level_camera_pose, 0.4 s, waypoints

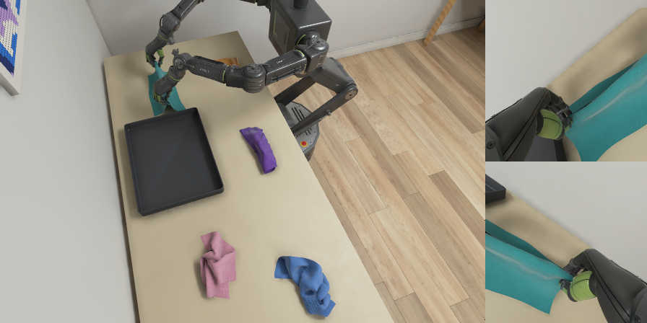R -413 987 1162, -1 100 -6, -96 -2 -27, 0, tips 17 43 122, 21 58 125, 4 58 124, -13 54 122, -27 56 109. L -346 987 940, -4 100 0, 96 4 28, 0, tips 17 -44 122, 21 -59 125, 5 -57 125, -12 -54 122, -28 -55 109. Base. Camera 1835, 0 85 52, 100 0 0
R397747541499600494404498473000t500500500i500500500m500500500r500500500l500500500 L413747485496600500596504528000t500500500i500500500m500500500r500500500l500500500 B500500500

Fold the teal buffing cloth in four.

R396738543498600493404496471000t500512495i500489496m501496499r500499500l500499500 L414738488495600500595505530000t501489496i500511496m500504498r500499500
